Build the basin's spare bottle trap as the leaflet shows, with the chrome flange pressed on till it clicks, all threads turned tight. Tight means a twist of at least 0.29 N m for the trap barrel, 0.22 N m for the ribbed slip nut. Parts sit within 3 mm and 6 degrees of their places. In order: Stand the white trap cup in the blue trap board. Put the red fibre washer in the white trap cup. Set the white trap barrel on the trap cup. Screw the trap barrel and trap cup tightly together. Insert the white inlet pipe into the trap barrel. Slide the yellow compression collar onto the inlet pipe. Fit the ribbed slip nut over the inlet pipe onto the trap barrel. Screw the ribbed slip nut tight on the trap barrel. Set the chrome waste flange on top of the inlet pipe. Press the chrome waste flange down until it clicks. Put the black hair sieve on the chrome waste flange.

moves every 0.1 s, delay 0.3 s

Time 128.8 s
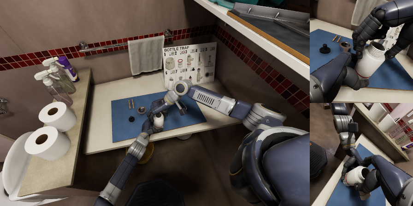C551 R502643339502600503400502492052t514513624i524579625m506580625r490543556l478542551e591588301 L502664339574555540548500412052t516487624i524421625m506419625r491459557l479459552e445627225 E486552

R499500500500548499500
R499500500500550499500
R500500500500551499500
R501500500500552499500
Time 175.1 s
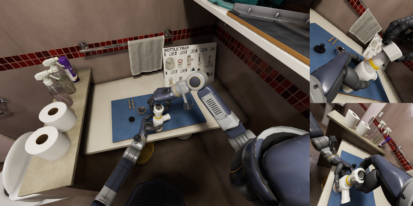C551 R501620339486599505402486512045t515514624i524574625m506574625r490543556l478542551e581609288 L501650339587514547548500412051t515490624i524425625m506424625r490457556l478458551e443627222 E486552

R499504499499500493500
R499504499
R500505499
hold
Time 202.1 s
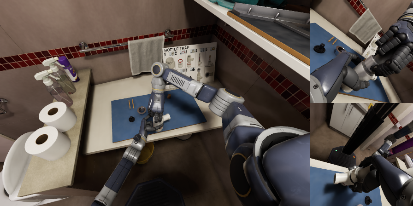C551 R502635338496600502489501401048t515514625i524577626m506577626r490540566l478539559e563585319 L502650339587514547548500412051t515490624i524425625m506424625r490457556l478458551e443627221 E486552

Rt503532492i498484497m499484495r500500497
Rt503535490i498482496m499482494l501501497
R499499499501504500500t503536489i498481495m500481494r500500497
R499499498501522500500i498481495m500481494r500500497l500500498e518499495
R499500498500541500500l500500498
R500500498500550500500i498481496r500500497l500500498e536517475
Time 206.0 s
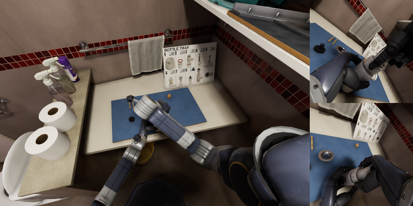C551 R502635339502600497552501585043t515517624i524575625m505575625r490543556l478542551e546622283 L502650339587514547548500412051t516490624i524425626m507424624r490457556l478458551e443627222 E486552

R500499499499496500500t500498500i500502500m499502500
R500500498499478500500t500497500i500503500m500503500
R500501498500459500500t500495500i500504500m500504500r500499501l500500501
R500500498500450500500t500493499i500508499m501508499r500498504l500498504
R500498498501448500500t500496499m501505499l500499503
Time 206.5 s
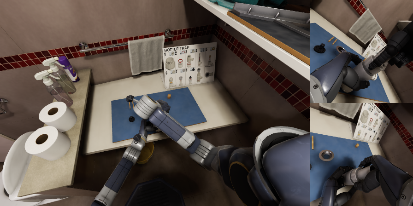C551 R502635339502600497550502587048t515514625i524577626m505578626r490543556l478542551e546622283 L502650339587514547548500412051t516490624i524425626m507424624r490457556l478458551e443627222 E486552

R499498499501448501500t500499500i499503500m501502500r500499507l501498505
R500499500501449501500i499499500r500499505l501500503
R500500500501449500500m500499500r500500504l500500503
R500500499500448500500t500501500i500499500r500500502l500500502
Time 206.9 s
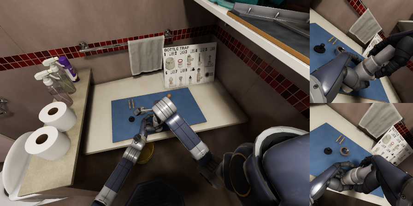C551 R501635338505600499482502598061t515508624i524585625m506585625r490541559l478540554e552626269 L501650339587514547548500412051t516490624i523425626m507424624r490457556l478458551e443627222 E486552

R501499498500448500500r500500502
R501499498500448500500
R500500498500448500500l501500501
R500500498500448500500
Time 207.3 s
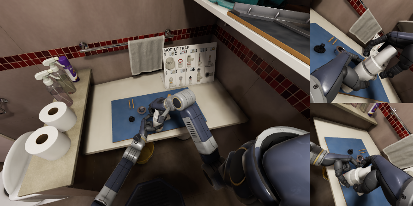C551 R501635339504600502417502556060t515509624i523584625m506584625r490541564l478540557e557625270 L502650339587514547548500412051t516490624i523425626m507424624r490457556l478458551e443627222 E486552

R500499498500448500500
R500499499500449501500l500499501e502470545
R499499499500449501500e503462546
R500499499500449500500e503452549
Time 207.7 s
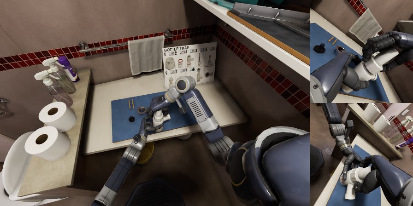C551 R502635338501600505402502480059t515510624i524584625m506584625r490540566l479540559e564617288 L501650339587514547548500412051t516490624i523425626m507424624r490457556l478458551e443627222 E486552

R500499499500449500500e498445548
R500499499500453500500e491446540
R500499499500471500500
Re495489507
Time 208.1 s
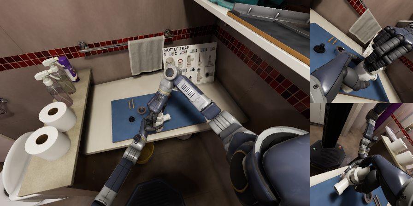C551 R501635338498600504446502416059t515510624i524584625m506584625r490540566l479539560e565600308 L502650339587514547548500412051t516490624i523425626m507424624r490457556l478458551e443627221 E486552

hold
hold
hold
hold
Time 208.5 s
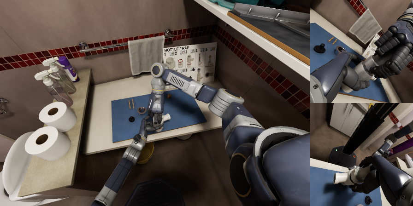C551 R502635338496600503489502401059t515510624i524584625m506584625r490540566l479539560e563585319 L502650339587514547548500412051t516490624i523425626m507424624r490457556l478458551e443627221 E486552

hold
Rt500505500i500495500m500495500
hold
Rt500505500i500495500m500495500
Rt500504500i500495500m500495500
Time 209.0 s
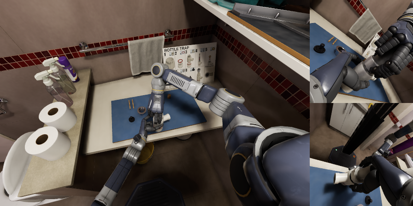C551 R502635338496600503488502401059t515510624i524584625m506584625r490540566l479539560e563585319 L502650339587514547548500412051t516490624i523425626m507424624r490457556l478458551e443627221 E486552

Rt500499500i500495500m500495500
Ri500495500m500495500
R500499499500499500500t501508499i500497499m500498499
Rt502523497i499492499m500493498r500500498l500501498
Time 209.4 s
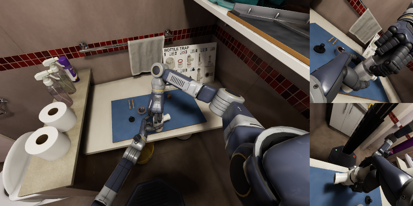C551 R502635338496600503488502401049t515514624i524578625m506578625r490540566l479539560e563585319 L502650339587514547548500412051t516490624i523425626m507424624r490457556l478458551e443627221 E486552

R500499499500500500500t503535491i498486497m500487495r500500497l501500497
Rt503536490i498483497m500484495l501501497
R500499498500512500500t503536489i498481496m500482494r500500497l501501497e511498498
R500500498500533500500r500500497e527503490
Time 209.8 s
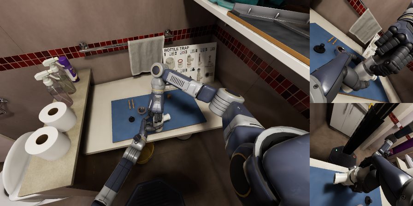C551 R502635338496600502489502401046t515515624i524576625m506576625r490540565l479539559e563585319 L502650339587514547548500412051t516490624i523425626m507424624r490457556l478458551e443627221 E486552

R501500498500547500500i498481496l500500498
R501499498500551500500r499500497l500500498
R500500498500552500500
R499500499500552500500r500501497l500501498
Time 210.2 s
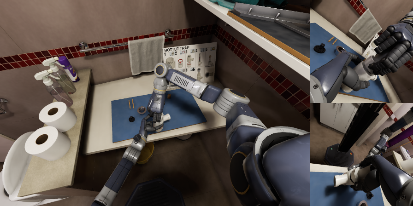C551 R502635338497600503466502406044t514517624i524576625m506576625r491541561l479540555e569585317 L502650339587514547548500412051t515490624i524425626m507424624r490457556l478458551e443627221 E486552

R499500499500552500500
R499500499500552500500
R499500499500552500500t506536489r499501499l500501499
R499500499501552500500
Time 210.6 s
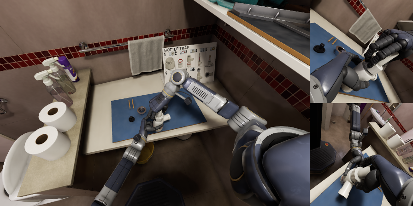C551 R502635338500600504409502458043t513517624i525576625m506576625r490541558l479540553e581596303 L502650339587514547548500412051t515490624i524425626m507424624r490457556l478458551e443627222 E486552

R499500499501552499500
R498500499500553499500t507536489r500501499l500500499
R498500499500553500500
R499500499500552499500
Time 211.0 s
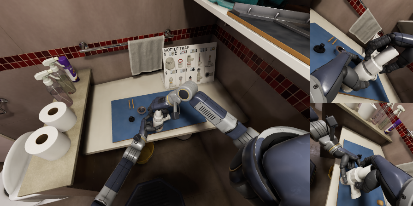C551 R502635339503600503406502535043t513517624i525576625m506576625r490542557l478542552e584607287 L502650339587514547548500412051t515490624i524425626m507424624r490457556l478458551e443627222 E486552

R500500499500552499500e464512508
R500500499501552499500
R500500499501543499500
R499499498500527499500
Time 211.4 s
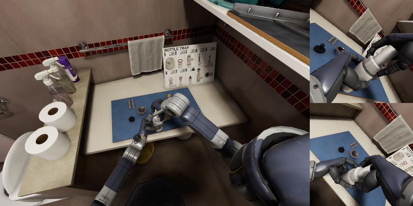C551 R502635339504600499459502591043t515517624i525576625m506576625r490543556l478542551e572618280 L501650339587514547548500412051t515490624i524425626m507424624r490457556l478458551e443627222 E486552

R500499498500516499500
R500500499500512499500
R500500499500511499500e493496509
R500500499500511500500
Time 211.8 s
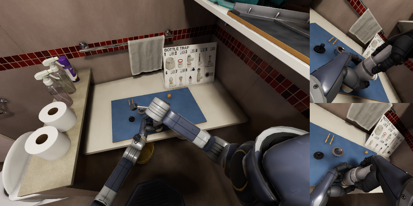C551 R502635339503600497519502598043t515517624i525576625m506576625r490543556l478542551e560619286 L502650339587514547548500412051t516490624i523425626m507424624r490457556l478458551e443627222 E486552

R500500499500511500500
R499499499500511500500
R497497500500511501500e477507492
R499499499500510500500e471514478
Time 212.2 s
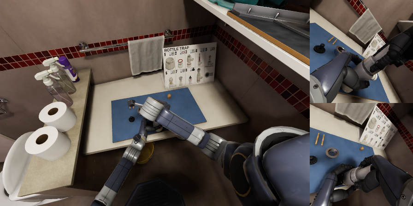C551 R502636339503600497536502593043t515517624i525576625m506576625r490543556l478542551e556618289 L501650339587514547548500412051t516490624i523425626m507424624r490457556l478458551e443627222 E486552

R502501497
R501500498500501499500
hold
hold
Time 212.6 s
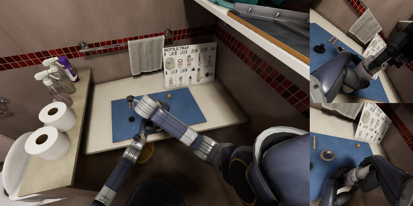C551 R501635339502600497551502586044t515517624i525576625m506576625r490543556l478542551e548621285 L501650339587514547548500412051t517490624i523425626m507424624r490457556l478458551e443627222 E486552

R500500499
hold
Rt503522495i498488498m499489497
R500499499t500504500i500498500m500498500 Lt501462491i500517496m498519493
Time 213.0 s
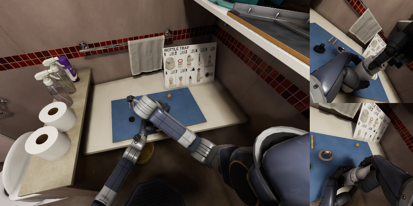C551 R502635339502600497552502586043t515517624i525576625m506576625r490543556l478542551e547621285 L502650339587514547548500412051t516490624i523425626m507424624r490457556l478458551e443627222 E486552

Rt500499500i500501500m500501500
R500499499t500498500i500503500m501502500
R500499499500492500500t500497500i500504500m500503500
R500500499500472500500t500494500i500506500m500506500r500499501l500499501
R500501498500456500500t500493500m500509500r500497503
R500500498500451501500t500496500i499503500m500504500r500498506l501498505
R499499498500450501500t500499500l501499504
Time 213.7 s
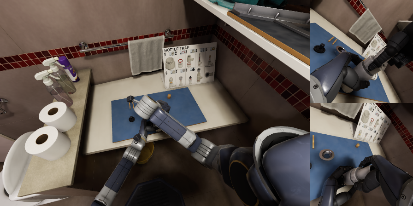C551 R502635339503600496547502588050t515514625i525579626m506578625r490543556l478542551e548622284 L502650339587514547548500412051t516490624i525425625m505424624r490457556l478458551e443627222 E486552

R499499499501449500500t500501500r500500503
R500499499501449500500r500500502l501499503
R500499499501449501500t500501500r500500502
R501499499500449501500r500500502l501499503
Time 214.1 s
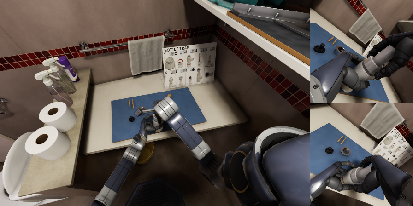C551 R502636338504600498478503597061t515508625i524584626m506585625r490540561l478540555e554626269 L501650339587514547548500412051t515490624i525425625m505424624r490457556l478458551e443627222 E486552

R501499499500450500500r500500502l500500502
R501500498500450500500r500500502e524481539
R501500498500449500500
R501500499500449500500
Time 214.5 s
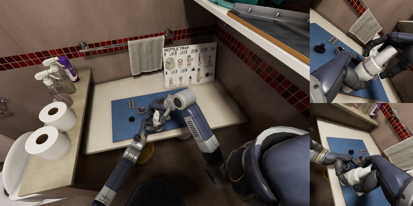C551 R502636339504600502415502553060t515509625i524584626m506584625r490540564l479538558e559624272 L502650339587514547548500412051t515490624i525425625m505424624r490457556l478458551e443627222 E486552

R500499499500449500500
R500499499500457500500
R500499498500478500500
R500499498500494500500
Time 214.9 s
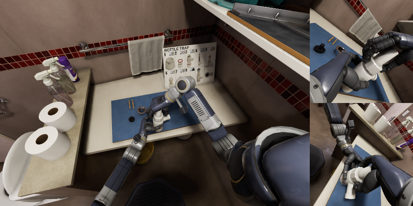C551 R502636339501600505402502479060t515509625i524584626m506584625r490540566l479539559e567615289 L501650339587514547548500412051t515490624i525425625m505424624r490457556l478458551e443627222 E486552

Li498516497m500518494
hold
hold
Rt500504500i500496500m500495500
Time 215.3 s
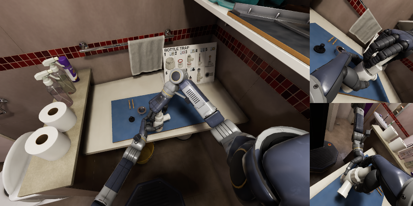C551 R502636338499600505418502442060t515509625i524584626m506584625r490540566l479539559e567609299 L502650339587514547548500412051t515490624i525425625m505424624r490457556l478458551e443627221 E486552

hold
Rt500504500i500495500m500495500
Rt500504500i500495500m500495500
Rt500504500i500495500m500495500
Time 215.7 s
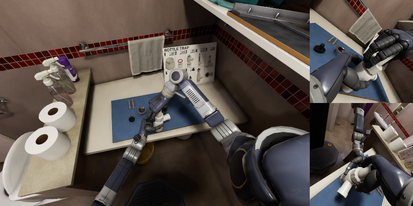C551 R502636338499600505418502442056t515511625i524582626m506582625r490540566l479539559e567609299 L502650339587514547548500412051t515490624i524425626m506424624r490457556l478458551e443627221 E486552

Rt500504500i500494500m500499500
Ri500498499m500498499
Rt501518497i499492499m500491498r500500498l500501499
Rt502531493i498485497m500485496r500500497l501500497
Rt503535490i498482496m499483495l501501497
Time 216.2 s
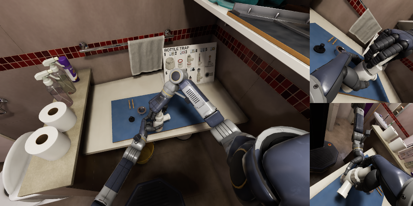C551 R502636338499600505418502443047t515515625i524577625m506577625r490540566l479539559e567609299 L502650339587514547548500412051t515490624i524425626m506424624r490457556l478458551e443627222 E486552

R499499499500508500500t503536489i498480495m499481494r500500497
R499500498500526500500r500500497l501500498
R499500497500541500500m500481494l500500498
R499500498500546500500r500500497l500500498
R498500499500546500500
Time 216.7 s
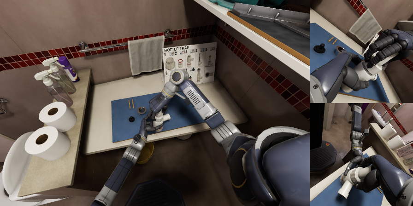C551 R502636338500600505413502452043t515517624i524575625m505576625r490540562l479540556e567609298 L502650339587514547548500412051t515490624i524425626m506424624r490457556l478458551e443627221 E486552

R498500499500546500500t505536489r500501497l500501498e488519463
R499499499500539500500 Lt503462491i498517496
R499499499500521500500
R500499500501507500500t511537489r500501498l500501498
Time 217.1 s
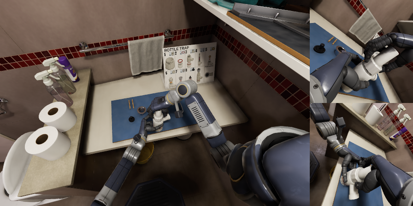C551 R502636338503600503402502519043t512517624i524575625m506576625r490540559l479540554e565620281 L501650339587514547548500412051t515490624i524425626m506424625r490457556l478458551e442627222 E486552

hold
Rt514537489r500501499
hold
hold
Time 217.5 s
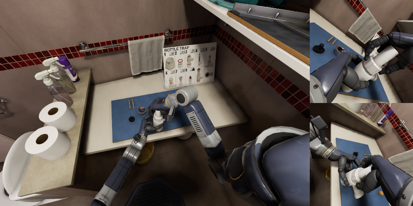C551 R502636338503600503411502545043t509517624i525574625m507576625r490541557l478541551e562623273 L502650340587514546547500412051t515490624i524425626m506423625r490457556l478458551e442627222 E486552

Rt513537488r499501499
hold
R500499498t514537488
hold
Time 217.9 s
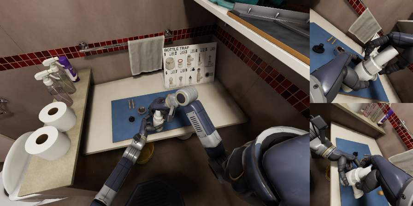C551 R502636338503600503410502544043t511517624i525574625m507576625r490542557l478541551e562623273 L502650340588514546547500412051t515490624i524425626m506423625r490457556l478458551e442627222 E486552

hold
R499499499500508500500
R499499499499514500500t514537488m499481494 Lt504462491i498518496
R499498498500510500500
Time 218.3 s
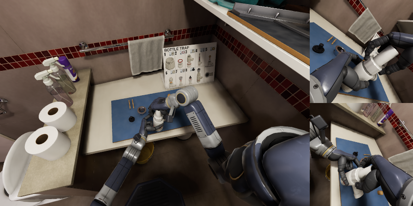C551 R502636338503600503410501544043t512517624i525574625m506576625r489543556l478541551e561623273 L502650340588514546547500412051t515490624i524425626m506423625r490457556l478458551e442627222 E486552

hold
R500499499500502500500t515538488i496481496
R500499499
hold
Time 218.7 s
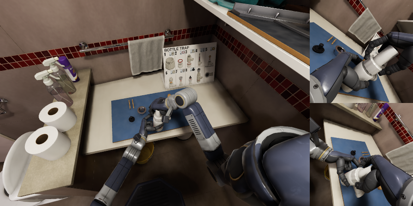C551 R502636338504600503416502554043t512517624i525574625m506576625r489543556l478541551e560624271 L502650340588514546547500412051t515490624i524425626m506423625r490457556l478458551e442627222 E486552

Rt516538488i497481495
Rt515533491i497484496m499483495
Rt507514498i499493499m500493498
R500498498t500499500i500501500m500501500
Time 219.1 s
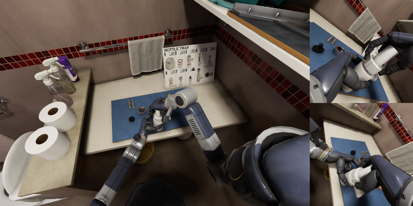C551 R502636338504600502416502555043t512517624i524574626m506576625r489543556l478541551e560624271 L502650340588514546546500411051t515490624i524425626m506423625r490457556l478458551e442627223 E486552

Rt500498500i500502500m500502500
R500498499t501498500i500503500m500503500
R500494499t501497500i500504500m500503500
R500488499t502491500i499510500m500509500r500500503l500499503
